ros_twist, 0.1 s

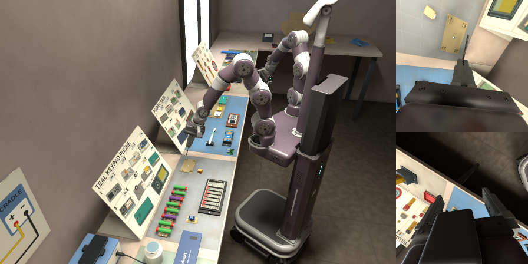R 401 -376 945, 35 -19 -91, -82 41 -40, 94. L 340 429 913, 27 21 -94, 73 59 34, 2. Base. Camera -509 1263 1795, 57 -60 -56, -74 -67 -2

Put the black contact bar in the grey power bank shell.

right_twist: {linear: {x: 0.000, y: 0.000, z: 0.000}, angular: {x: 0.00, y: 0.00, z: 0.00}}
right_gripper: {position: 0.094}
left_twist: {linear: {x: -0.207, y: 0.152, z: 0.001}, angular: {x: 0.21, y: 0.20, z: -0.05}}
left_gripper: {position: 0.000}
cmd_vel: {linear: {x: 0.000, y: 0.000}, angular: {z: 0.00}}
